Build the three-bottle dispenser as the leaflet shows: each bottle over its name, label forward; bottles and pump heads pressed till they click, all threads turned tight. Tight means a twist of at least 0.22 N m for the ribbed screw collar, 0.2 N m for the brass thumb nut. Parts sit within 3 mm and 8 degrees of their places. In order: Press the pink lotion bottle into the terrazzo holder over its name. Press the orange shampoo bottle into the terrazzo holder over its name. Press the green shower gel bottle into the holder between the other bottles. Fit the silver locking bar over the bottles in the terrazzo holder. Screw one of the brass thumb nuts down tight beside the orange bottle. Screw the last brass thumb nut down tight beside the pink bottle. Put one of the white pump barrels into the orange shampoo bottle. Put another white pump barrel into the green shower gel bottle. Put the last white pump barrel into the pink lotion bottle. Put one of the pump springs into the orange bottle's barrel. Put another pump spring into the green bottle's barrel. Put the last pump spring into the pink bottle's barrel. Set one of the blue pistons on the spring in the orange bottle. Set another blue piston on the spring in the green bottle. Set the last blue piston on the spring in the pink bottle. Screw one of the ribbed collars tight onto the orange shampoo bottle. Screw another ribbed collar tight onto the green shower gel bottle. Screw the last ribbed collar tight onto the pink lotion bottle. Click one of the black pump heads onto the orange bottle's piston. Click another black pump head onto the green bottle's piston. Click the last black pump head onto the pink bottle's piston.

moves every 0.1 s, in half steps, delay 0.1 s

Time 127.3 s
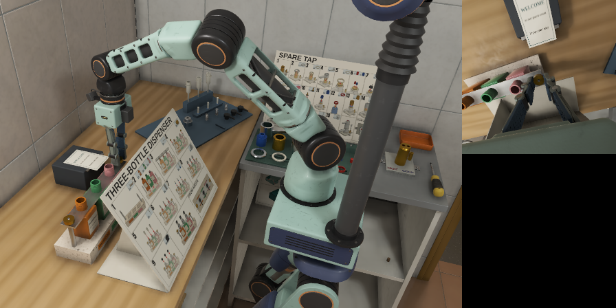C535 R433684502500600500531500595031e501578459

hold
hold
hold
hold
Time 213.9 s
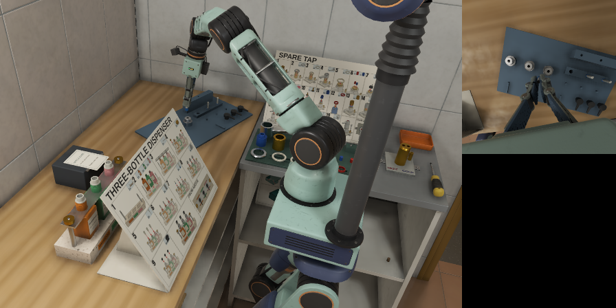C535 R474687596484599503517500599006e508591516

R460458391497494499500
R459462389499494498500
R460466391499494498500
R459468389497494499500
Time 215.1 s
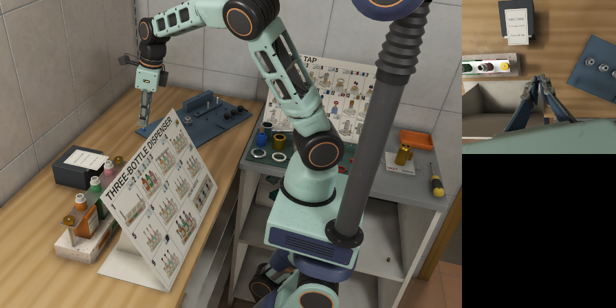C535 R447666523484599501503500600006e517565468

R459476389499494498500
R458478387499494498500
R458482385498494501500
R458486387498494501500
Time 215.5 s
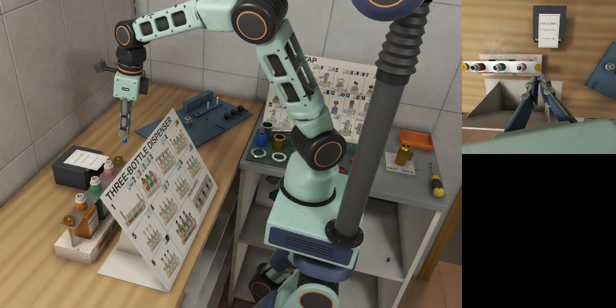C535 R438661498485599500498500600006e520563459

R457490388498494501500
R457496384498494501500
R458502387500494500500
R462508396
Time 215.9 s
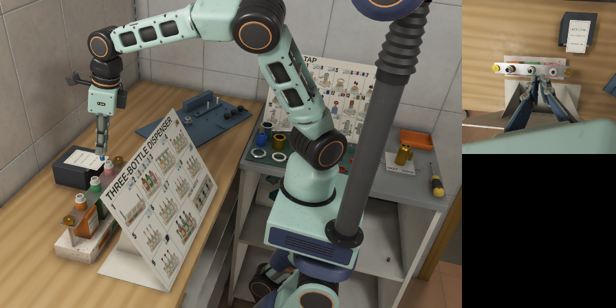C535 R428659473485599499493500600006e520565450

R465514408498496501500
R474518429
R481522445
R488526466
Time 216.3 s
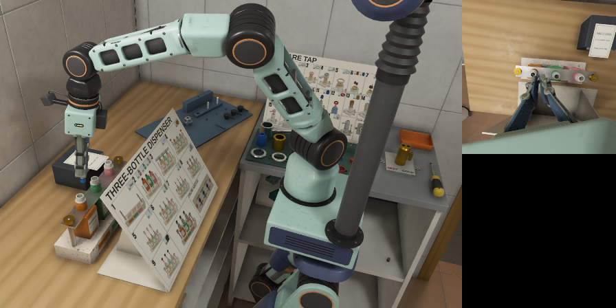C535 R421663454485599498491500600006e515570442

R494526485
R498518496
R500510500
R500506500
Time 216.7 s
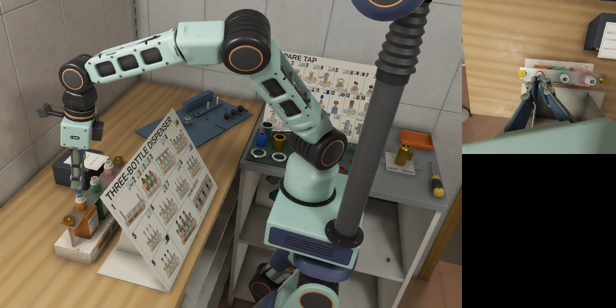C535 R420667451485599498491501600006e514571440

hold
R500500500
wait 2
R502502499501498502500
R503504497
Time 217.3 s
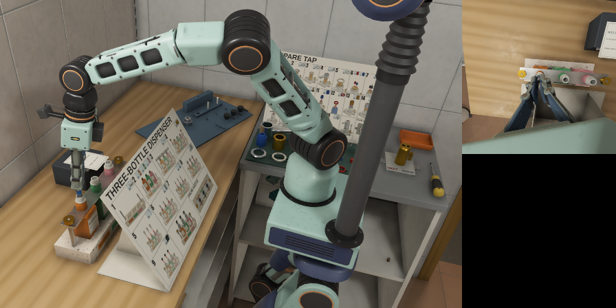C535 R420668451484599498491501600006e514571440

R501506497
R500508500502500499500
R500512500
R500510500
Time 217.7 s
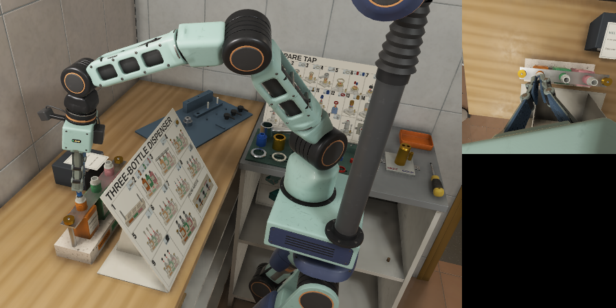C535 R420669451484599499490500600006e514571440

R500506500
hold
hold
hold
R500504500
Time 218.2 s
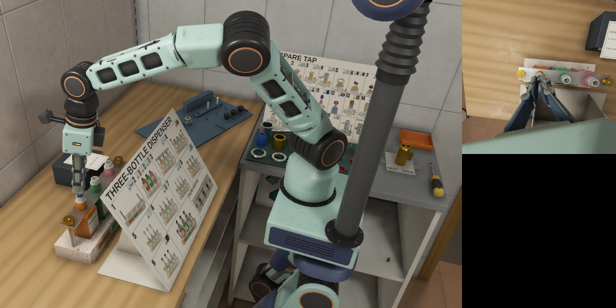C535 R420671451484599499490499600006e513572440

R500508500
R500510500
R500508500500500500511
hold
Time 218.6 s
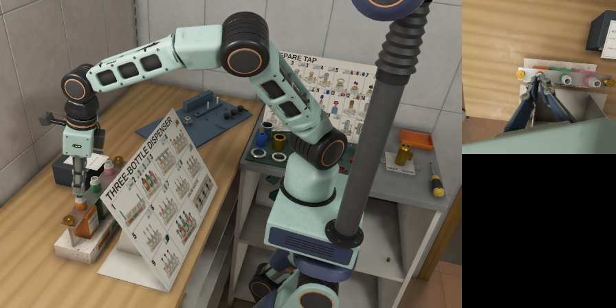C535 R420672451484599499490499599009e513572439

R500502500
hold
hold
hold
R500486500
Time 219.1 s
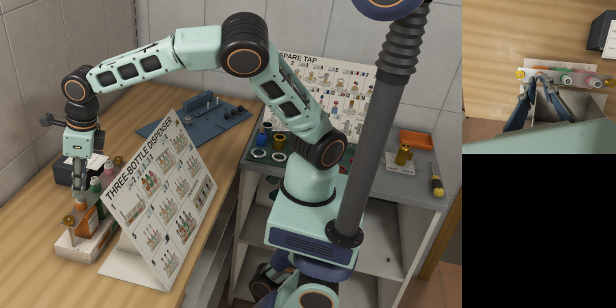C535 R420673451484599499490499600017e513572439

R501470502
R505448513
R513438529500502500500
R524446562500506500500
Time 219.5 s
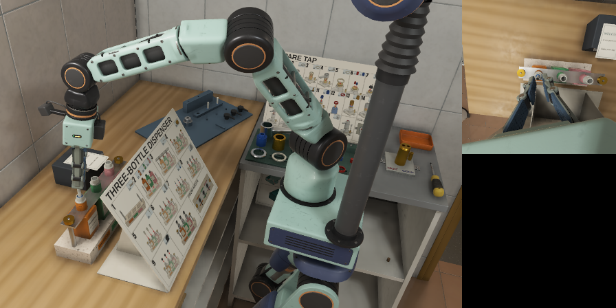C535 R422663454484599499491499600017e516569442

R537464591500508500500
R543480610498508501500
R547488619498510501500e525476537
R548496617500512500500
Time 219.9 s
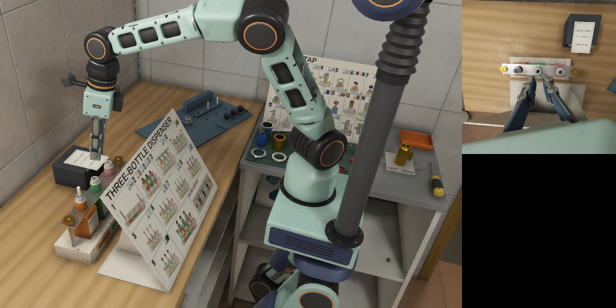C535 R429657473483599499496500600018e521564448

R548500619503512501500
R547504621503512501500
R547508621501514502500
R546512617501514502500
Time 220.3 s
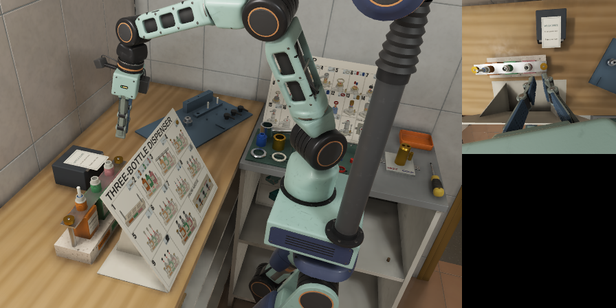C535 R440658499482598501505500600017e525561456

R546516617501514502500
R546518617500514500500
R548520617502514499500
R545520616503514501500
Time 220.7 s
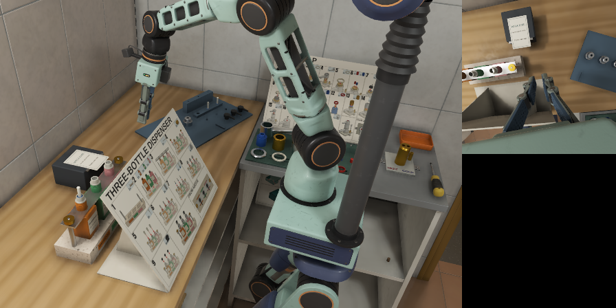C535 R450661525481598502516501599017e523561465

R548522617502516504503
R546522617501516502500
R547522619503516501500
R546522617503514501500
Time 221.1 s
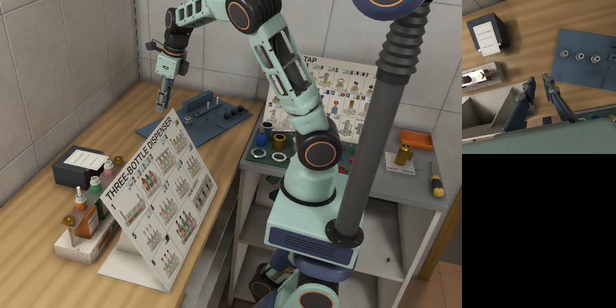C535 R460666551480598505527501596021e518564476

R548520617503514503500
R546520617503516503500
R546522617503516501500
R546526617501514502500
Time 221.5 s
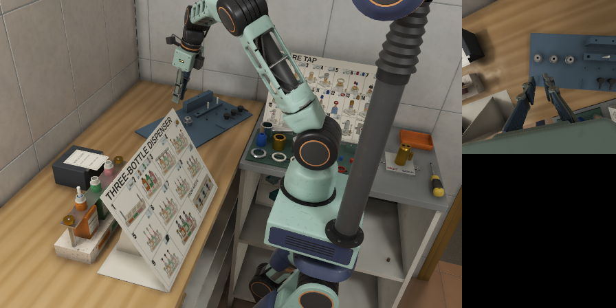C535 R471670577480598508538500593020e513571491

R547528615502512504500
R547532615503512503500
R544536614503512503500
R544542614503512501500
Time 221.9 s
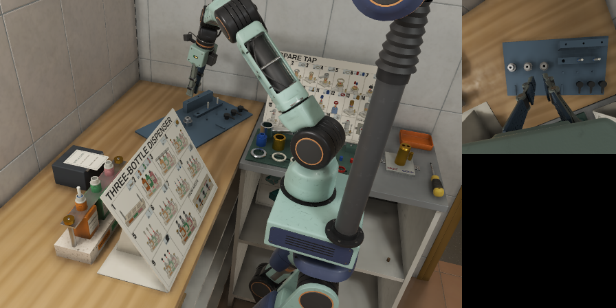C535 R481677602479597510546501589020e511582509

R543546610503510501500
R539548601503508503500
R535548592503508503500
R529546573
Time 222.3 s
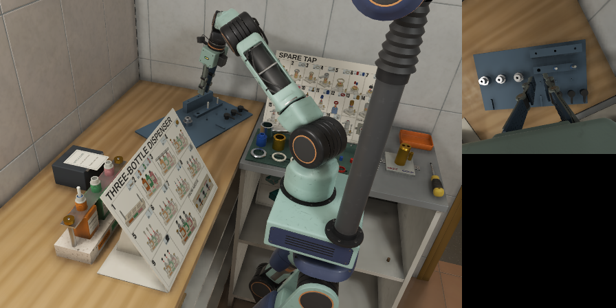C535 R490687625480597512552501585020e516598529

R518542553503504501500
R510536533
R505530517
R501520506
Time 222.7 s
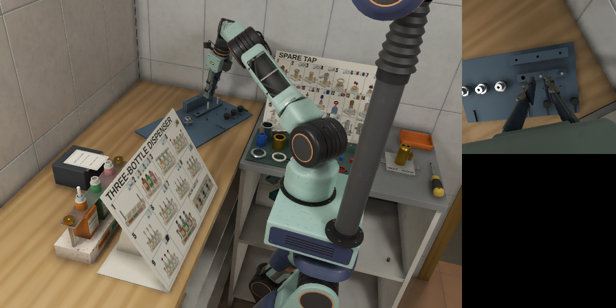C535 R495697635479597513554500584020e521613541

R498512501
hold
R500502500
hold
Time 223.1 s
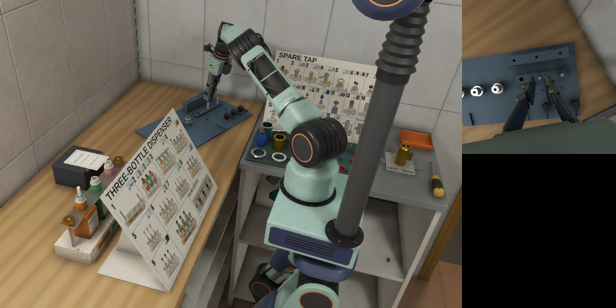C535 R494699635479597513554500584020e521613541

R500500500
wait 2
R500508500
R500518500
R499528503
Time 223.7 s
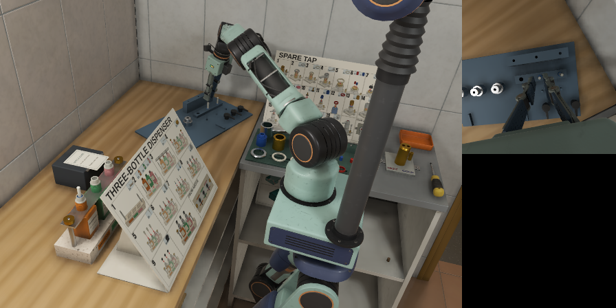C535 R494700635479597513554500584021e521614541

R499532503
R500530500500502500500e492518501
R500522500
R498512501
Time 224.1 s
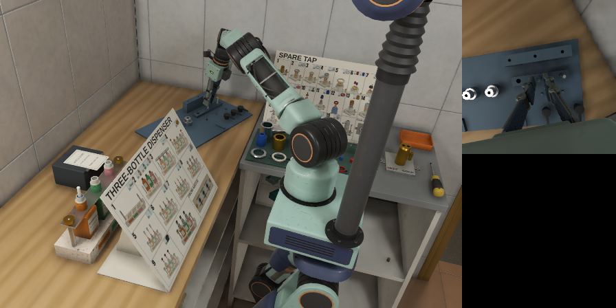C535 R494706635480597513555500583020e520618542

R501508502
hold
hold
R500500500500500500479
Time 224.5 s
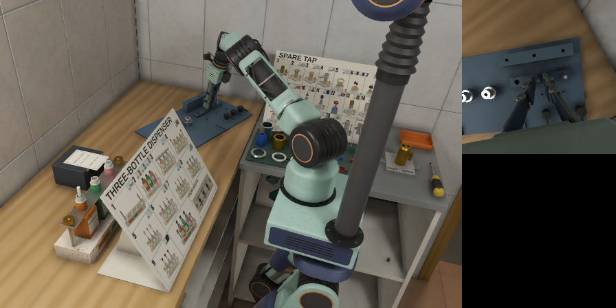C535 R494708636480597514555500583020e520618542

hold
hold
hold
hold
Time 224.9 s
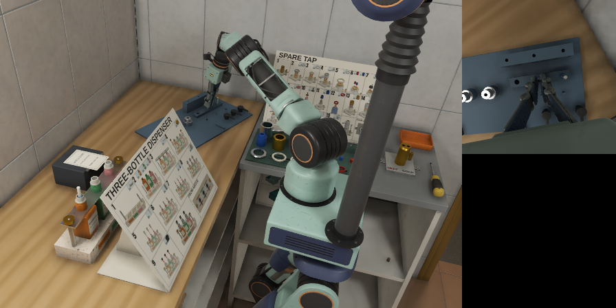C535 R494708636480597514555500583007e520618542

hold
R500498500
R500490500
R500480500
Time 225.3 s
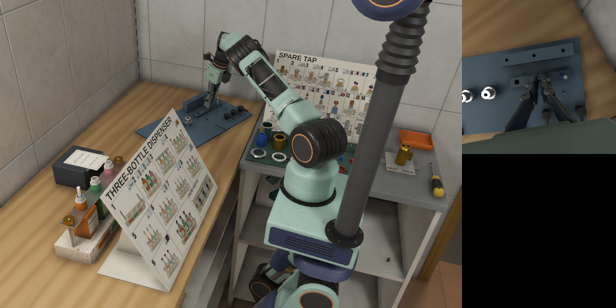C535 R494707636480597514555500583006e520618542

R499474498
R500474500
R500482500
R500490500
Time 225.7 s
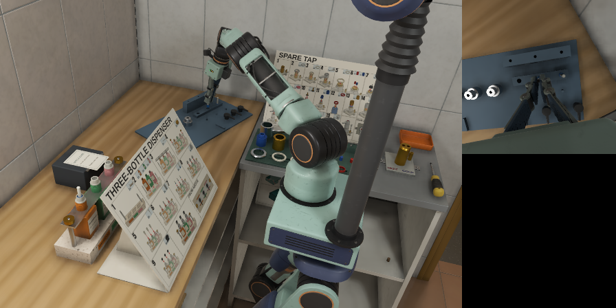C535 R494703636479597514555500583006e520616541

hold
hold
hold
R495494489500498500500
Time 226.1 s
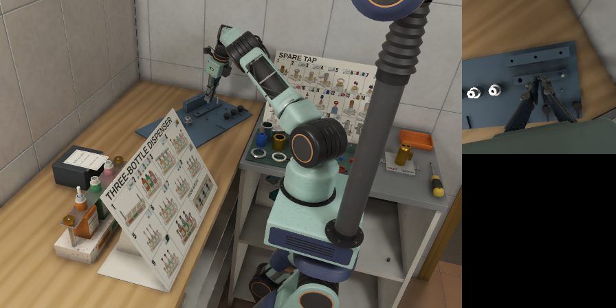C535 R494701636480597514555500583006e520615541

R489486474500494500500
R478470453500490500500
R471458432499488498500
R464448411499484498500
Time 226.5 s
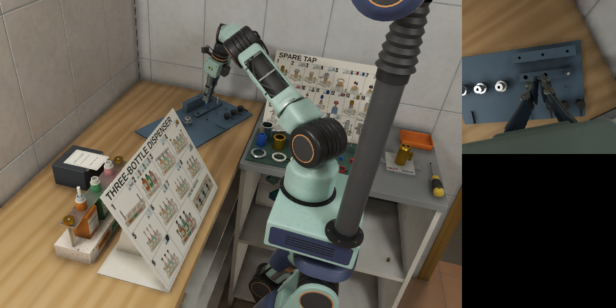C535 R492698630478597513552500586006e518608536

R459446398499478498500
R456448393497476499500
R454450391497474499500
R453454390497472499500e491440423
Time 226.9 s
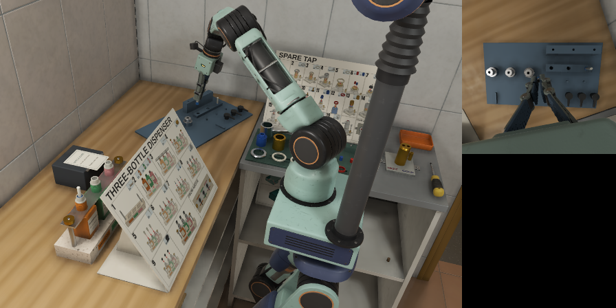C535 R483687609477597511539499592006e513590520

R453458390497470499500
R452462388497470499500
R453464385497468499500
R452468383497466499500
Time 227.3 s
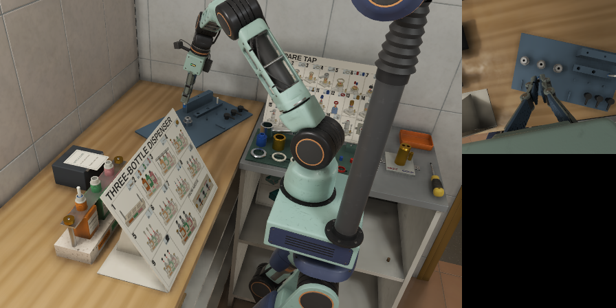C535 R473678585475597505518499598006e513577503

R451472384497466499500
R451474386499466498500
R451472386499464498500
R451472386497466499500
